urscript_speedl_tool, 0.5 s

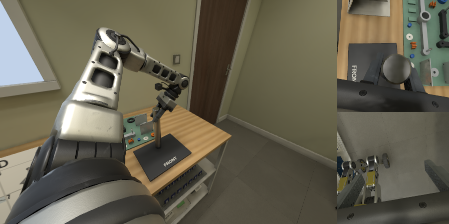R 419 216 -224, 0 100 0, 57 0 -82, 110. L -68 292 456, -60 77 -24, -38 0 93, 34. Base. Head 55 30. Camera 1294, 0 50 87, 100 0 0

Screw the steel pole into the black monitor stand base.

speedl(in_tool([0.000, 0.000, 0.000, 0.00, 0.00, 0.00]), a=5) # right
rq_move(0) # right
speedl(in_tool([-0.001, 0.006, -0.001, -0.14, 0.00, 0.17]), a=5) # left
rq_move(189) # left
set_base([0.000, 0.000, 0.000])
set_head([0.00, 0.00])
